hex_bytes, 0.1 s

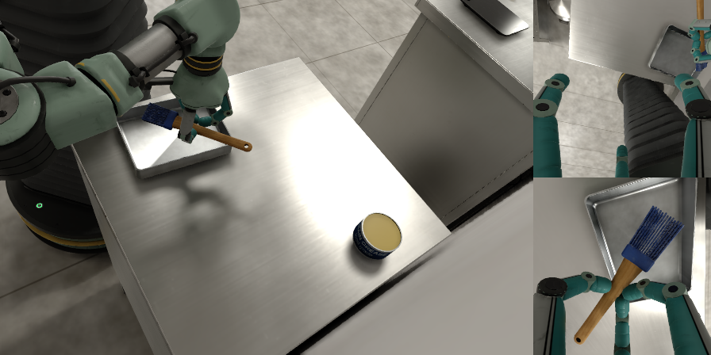R -10 555 460, 1 100 0, 27 0 96, 12, tips 0 -24 133, 6 6 132, -9 5 131. L 60 347 685, 0 100 0, -20 0 -98, 142, tips 0 82 147, 71 -41 147, -71 -41 147. Camera 643, 18 82 54, 98 -22 0

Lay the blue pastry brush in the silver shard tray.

87B86184E80080276EFFF8008117FE7E17F27FD81F7FD7FA800800800800800800000800800800800800800800800800
